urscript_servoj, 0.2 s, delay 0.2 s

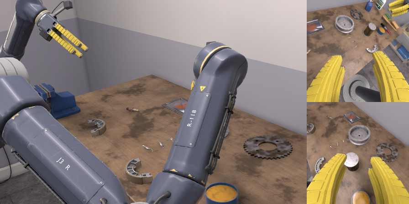R joints -13 59 47 118 -114 100 -46, 438 -529 245, 63 46 -62, 51 -85 -11, 52. L joints 66 26 -40 126 -128 102 10, 481 -12 333, 15 -75 -65, -76 -50 41, 65. Camera -330 -960 616, 72 58 -38, 59 -80 -10
servoj([-0.2324, 1.0211, 0.8165, 2.0565, -1.9972, 1.7381, -0.8073]) # right
rq_move(136) # right
servoj([1.1432, 0.4568, -0.6951, 2.2051, -2.2318, 1.7785, 0.1784]) # left
rq_move(105) # left

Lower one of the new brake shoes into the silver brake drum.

servoj([0.0566, 1.0870, 0.3605, 2.1044, -1.9928, 1.7001, -0.5131]) # right
rq_move(139) # right
servoj([1.1781, 0.2819, -0.8499, 1.9304, -2.3772, 1.7631, 0.2537]) # left
rq_move(152) # left
